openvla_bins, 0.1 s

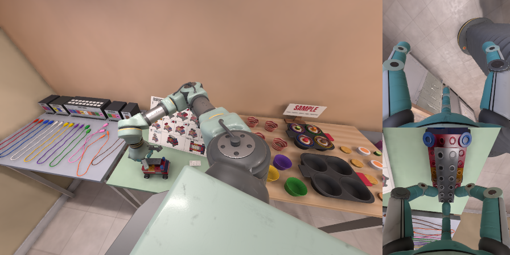R -232 169 641, -4 68 73, -52 61 -60, 32, tips 0 -26 133, 22 13 133, -18 11 132. L -408 440 -20, 0 71 71, 23 -69 69, 142, tips 0 82 147, 71 -41 147, -71 -41 147. Base. Head -62 45. Camera 676, 0 -71 -71

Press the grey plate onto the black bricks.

128 128 128 128 128 128 58 128 126 128 129 129 128 128 128 128 128 128 128 128 128 128 255 128 128 128 128 128 128 128 128 128 128 128 128 128 128
